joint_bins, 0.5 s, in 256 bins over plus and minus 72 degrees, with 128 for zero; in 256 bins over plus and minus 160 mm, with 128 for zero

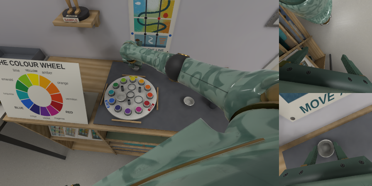R joints 61 17 -59 37 50 -77 -86, 650 -323 857, 32 -34 -89, -73 -68 -1, 51. L joints -24 14 -5 107 36 -86 43, 223 275 705, 10 -2 -99, -16 99 -4, 110. Torso joints 402. Base. Head -30 55. Camera 107 -36 1428, 50 -29 -82, -50 -87 0

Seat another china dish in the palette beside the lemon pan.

118 136 139 176 140 70 186 94 128 128 128 128 128 128 128 255 128 128 128 128 128 128
